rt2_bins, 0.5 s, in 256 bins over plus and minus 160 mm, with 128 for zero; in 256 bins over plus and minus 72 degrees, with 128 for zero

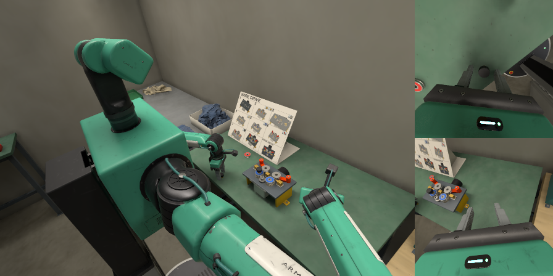R 490 -302 219, 63 39 -67, 52 -85 -1, 50. L 408 191 23, 0 0 -100, -83 -56 0, 50. Base. Camera -4 -575 851, 37 74 -56, 82 -54 -18

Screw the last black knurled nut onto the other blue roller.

0 128 128 128 128 128 128 139 128 128 128 128 128 128 218 128 128 128
